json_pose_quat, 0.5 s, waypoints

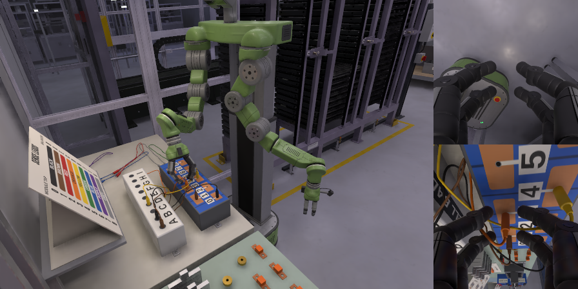R 484 167 950, 9 41 -91, -98 22 0, 29, tips 18 -22 147, 18 22 146, -18 22 147, -18 -22 146. L 4 490 669, 0 1 -100, 89 47 0, 24, tips 18 20 146, 18 -20 147, -18 -20 147, -18 20 147. Base. Camera 926 927 1586, -56 -67 -49, -75 66 -6
{"right": {"position": [0.484, 0.167, 0.950], "rotation": [0.170, -0.611, 0.762, 0.135], "gripper": 0.029, "thumb": [0.018, -0.022, 0.147], "index": [0.018, 0.022, 0.146], "middle": [-0.018, 0.022, 0.147], "ring": [-0.018, -0.022, 0.146]}, "left": {"position": [0.004, 0.490, 0.669], "rotation": [0.002, -0.517, -0.856, -0.002], "gripper": 0.024, "thumb": [0.018, 0.020, 0.146], "index": [0.018, -0.020, 0.147], "middle": [-0.018, -0.020, 0.147], "ring": [-0.018, 0.020, 0.147]}, "base": [0.000, 0.000, 0.000]}

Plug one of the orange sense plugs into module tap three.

{"right": {"position": [0.484, 0.167, 0.948], "rotation": [0.169, -0.611, 0.762, 0.134], "gripper": 0.018, "thumb": [0.018, -0.016, 0.147], "index": [0.018, 0.017, 0.146], "middle": [-0.018, 0.017, 0.147], "ring": [-0.018, -0.018, 0.146]}, "left": {"gripper": 0.023, "ring": [-0.018, 0.019, 0.147]}}
